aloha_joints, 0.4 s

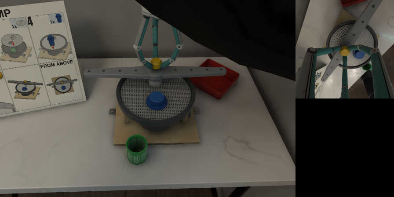R joints 64 56 -82 106 72 -81 -132, 538 -297 169, 0 0 -100, -100 -5 0, 23, tips 0 -18 198, 16 9 199, -16 9 199. Torso joints 522. Base. Camera 65 -258 560, 66 -3 -75, -2 -100 1
[1.109, 0.971, -1.427, 1.855, 1.250, -1.419, -2.302, 0.13, 0.000, -0.018, 0.198, 0.016, 0.009, 0.199, -0.016, 0.009, 0.199, 0.522, 0.000, 0.000, 0.000]

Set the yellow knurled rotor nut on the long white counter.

[1.129, 0.974, -1.453, 1.858, 1.257, -1.407, -2.777, 0.05, 0.000, 0.000, 0.193, -0.008, -0.005, 0.189, 0.009, -0.004, 0.189, 0.522, 0.000, 0.000, 0.000]
